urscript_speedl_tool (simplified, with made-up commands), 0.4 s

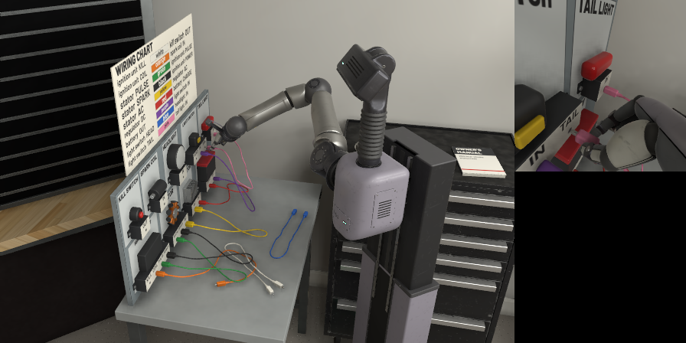R -168 886 1764, -58 80 11, 19 0 98, 3, tips 14 28 104, 13 50 105, 6 38 52, -9 36 47. Base. Camera 1122, 0 49 87, 100 1 0

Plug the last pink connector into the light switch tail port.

speedl(in_tool([0.011, 0.000, 0.008, 0.00, 0.00, 0.00]), a=5)
rq_move(255)
set_thumb([0.000, 0.000, 0.000])
set_index([0.000, 0.000, 0.000])
set_middle([0.000, 0.000, 0.000])
set_ring([0.000, 0.000, 0.000])
set_base([0.000, 0.000, 0.000])
